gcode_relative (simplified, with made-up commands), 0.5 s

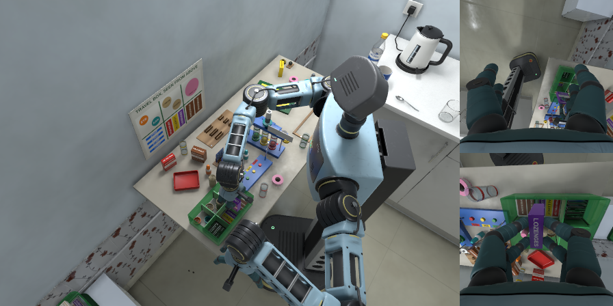R 379 116 155, -6 -12 -99, 51 85 -13, 18, tips 19 -17 131, 19 17 131, -19 17 131, -19 -17 130. L 322 400 319, 0 -1 -100, 94 -34 0, 112, tips 19 66 131, 19 -66 131, -19 -66 131, -19 66 131. Base. Camera 335 632 1190, 6 -57 -82, -99 -13 1

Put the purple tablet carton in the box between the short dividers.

T1 G91 G1 X-1.6 Y-0.9 Z-19.2 A2.1 B-1.2 C0.5 S3.3
